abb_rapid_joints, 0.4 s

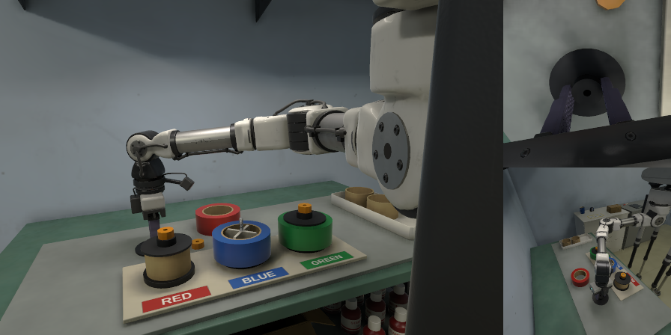R joints 24 88 -95 80 -91 84 -30, 815 162 828, 1 0 -100, -100 7 -1, 35. Torso joints 617. Base. Camera 87 255 1140, 88 -42 -21, -44 -90 -4
MoveAbsJ [24.2,88.2,-94.8,80.0,-91.3,84.5,-30.0], vmax, fine, tool0;
g_MoveTo 34.7;
Set_torso [617.4];
Set_base [0.0,0.0,0.0];

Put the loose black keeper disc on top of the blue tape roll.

MoveAbsJ [27.9,90.0,-92.0,85.5,-90.2,87.6,-28.3], vmax, fine, tool0;
g_MoveTo 0.0;
Set_torso [618.6];
Set_base [0.0,0.2,0.0];
